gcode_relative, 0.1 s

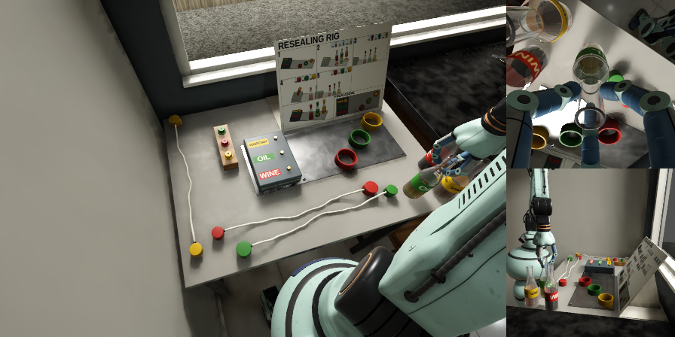R 210 -389 167, 0 0 -100, 0 100 0, 21, tips 0 -20 147, 16 10 146, -15 9 146. Base. Head -17 59. Camera 35 190 698, 49 -15 -86, -29 -96 0

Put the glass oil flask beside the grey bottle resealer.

G91 G1 X1.3 Y0.7 Z8.2 A0.0 B0.0 C0.0 S6.6
M100 (index) 0.0 -1.2 -0.2
M100 (middle) 1.2 0.2 -0.8
